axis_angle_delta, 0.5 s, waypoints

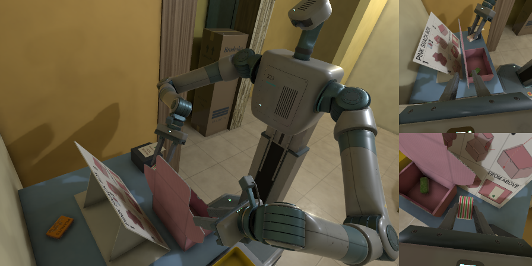R 573 -181 936, 51 21 -84, 38 -93 0, 44. L 653 176 1062, 0 -71 -71, -100 0 0, 40. Base. Camera 973 424 1595, -59 -59 -55, -76 64 13

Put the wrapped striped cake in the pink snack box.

right position: 1.2 16.3 0.0; rotation: -0.26 0.43 -0.86 2.4; gripper: 3.4
left position: 0.0 0.2 0.0
base: 0.0 0.0 0.0
